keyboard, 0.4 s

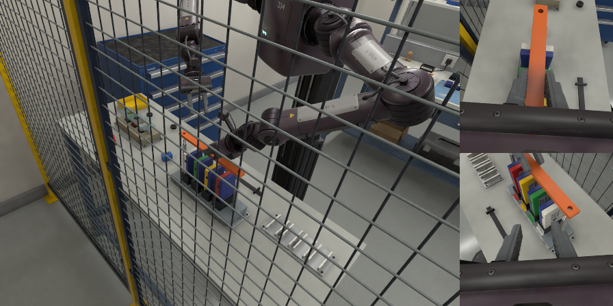R -60 554 925, 21 67 -71, -96 0 -29, 40. L -9 594 759, -54 67 52, 69 0 72, 23. Base. Camera 1651, 6 62 78, 100 -9 0

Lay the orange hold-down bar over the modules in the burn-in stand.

L> f6 x11
